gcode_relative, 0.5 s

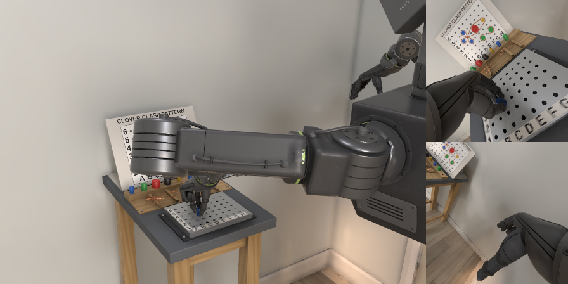R 387 -416 1033, 0 0 -100, 100 0 0, 81, tips 13 -10 103, 18 89 104, 3 90 105, -11 90 102, -24 88 86. L 502 168 817, 0 0 -100, -98 18 0, 7, tips 13 -29 104, 20 -49 105, 5 -48 105, -9 -36 47, -18 -35 43. Base. Camera -249 802 1378, 69 -63 -35, -67 -74 1

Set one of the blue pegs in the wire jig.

T1 G91 G1 X0.3 Y-0.2 Z-0.2
T2 G91 G1 X0.0 Y0.0 Z0.0 A0.0 B0.0 C0.0 S15.3
T2 M100 (thumb) -0.2 10.4 2.2
T2 M100 (index) 0.4 -6.8 1.1
T2 M100 (middle) 0.0 -5.6 1.0
